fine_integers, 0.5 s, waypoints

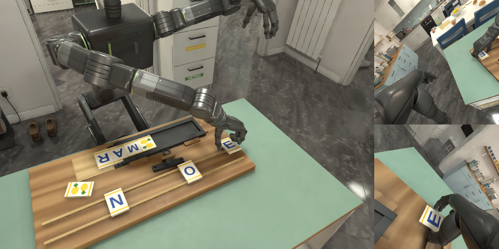R 645 86 886, 19 -2 -98, 18 98 1, 59, tips 15 10 124, 24 84 125, 7 84 125, -10 40 66, -22 39 60. L 448 378 1151, 0 0 -100, -100 0 0, 96, tips 15 12 123, 21 -106 124, 4 -106 125, -13 -107 122, -28 -104 102. Base. Camera 1032 -425 1532, -57 47 -67, 62 78 2
64458,8628,88576,2702,29362,-79,5929,1458,966,12397,2379,8368,12520,658,8423,12523,-979,4029,6627,-2160,3895,5997,44815,37795,115108,22200,-22188,12,9600,1504,1202,12308,2108,-10566,12424,400,-10619,12530,-1253,-10691,12154,-2813,-10436,10222,0,0,0

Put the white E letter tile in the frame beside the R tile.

64463,8602,88403,2693,29377,-44,3524,1458,1566,12397,2379,7456,12523,655,7497,12528,-984,4038,6687,-2131,3844,5961,44858,37721,115125,22207,-22198,7,9600,1504,1202,12308,2109,-10566,12424,400,-10619,12530,-1253,-10691,12154,-2813,-10436,10222,-22,-27,-3
